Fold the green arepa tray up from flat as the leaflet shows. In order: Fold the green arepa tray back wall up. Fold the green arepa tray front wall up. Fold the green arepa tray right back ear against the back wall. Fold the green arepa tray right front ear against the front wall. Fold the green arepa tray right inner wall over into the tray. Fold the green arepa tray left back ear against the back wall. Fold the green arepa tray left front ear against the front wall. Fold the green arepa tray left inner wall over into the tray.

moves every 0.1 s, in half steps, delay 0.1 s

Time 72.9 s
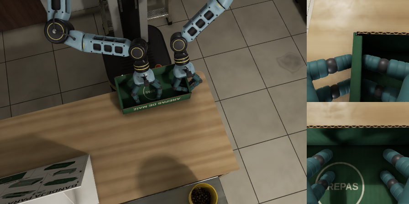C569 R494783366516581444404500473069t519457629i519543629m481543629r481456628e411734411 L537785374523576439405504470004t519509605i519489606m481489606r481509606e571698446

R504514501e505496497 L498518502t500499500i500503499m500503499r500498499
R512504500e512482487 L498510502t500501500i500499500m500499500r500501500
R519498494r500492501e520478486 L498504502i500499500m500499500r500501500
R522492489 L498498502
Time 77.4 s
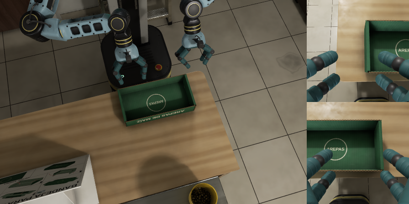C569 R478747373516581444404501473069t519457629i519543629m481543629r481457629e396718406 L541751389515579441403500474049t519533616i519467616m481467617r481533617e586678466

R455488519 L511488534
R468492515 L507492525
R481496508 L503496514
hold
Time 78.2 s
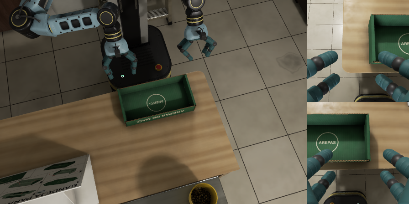C569 R470746376515582444404500473069t519457629i519543629m481543629r481457629e387716409 L543749395516580442403500474049t519533616i519467616m481467617r481533617e589678473

hold
hold
hold
hold
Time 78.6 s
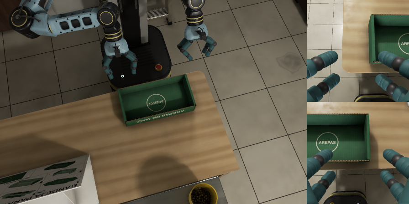C569 R470745376515582444404500473069t519457629i519543629m481543629r481457629e387716409 L543749395516580442403500474049t519533616i519467616m481467617r481533617e589678473

done
